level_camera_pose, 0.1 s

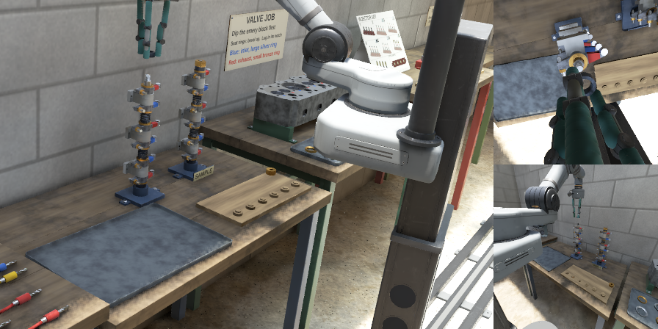R -206 392 1687, -1 100 0, 7 0 100, 35. Base. Camera 812, 4 37 93, 99 -12 0
R448598672499600500507500600035 B500500500

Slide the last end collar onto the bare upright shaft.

R449599672499600500507500600033
